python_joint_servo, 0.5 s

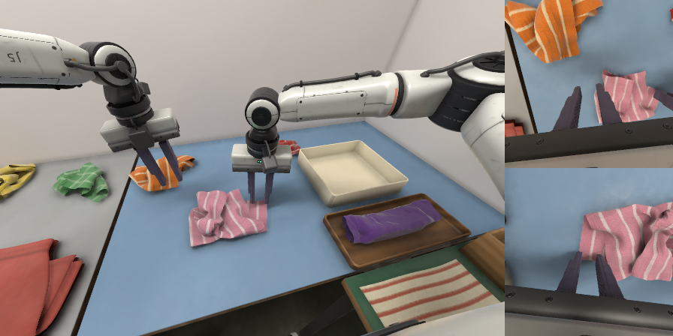R joints 104 32 -106 100 100 -80 -97, 456 -125 37, 0 0 -100, 30 95 0, 28. L joints 122 17 -126 79 -50 71 49, 524 94 108, 0 -9 -100, 6 -99 9, 30. Torso joints 222. Base. Head -15 42. Camera 151 -22 438, 72 -19 -67, -26 -97 0
right.servo_j([1.807, 0.553, -1.845, 1.747, 1.749, -1.390, -1.690])
right.gripper.move(0.028)
left.servo_j([2.123, 0.300, -2.196, 1.370, -0.878, 1.243, 0.857])
left.gripper.move(0.030)
torso.move(0.222)
base.move(0.000, 0.000, 0.000)
head.move(-0.263, 0.732)

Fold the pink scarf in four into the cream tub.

right.servo_j([1.784, 0.555, -1.855, 1.750, 1.724, -1.371, -1.683])
left.servo_j([2.123, 0.301, -2.196, 1.371, -0.878, 1.242, 0.854])
head.move(-0.264, 0.732)
